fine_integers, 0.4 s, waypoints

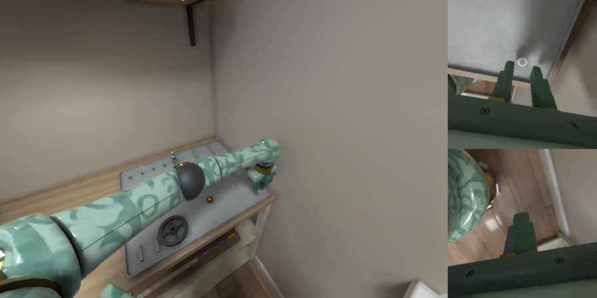R 151 -289 466, 19 -5 -98, 66 -73 17, 0. L 570 29 884, -1 0 -100, 77 -64 0, 24. Base. Head 20 38. Camera 138 29 1414, 74 27 -61, 34 -94 0
15087,-28946,46580,28097,10958,2499,0,56997,2897,88379,28400,13406,-96,2414,0,0,0,3483,6618

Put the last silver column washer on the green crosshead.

15081,-28956,46580,28097,10957,2500,0,56986,2839,85367,28390,13389,-55,2414,4,-1,0,3479,6622
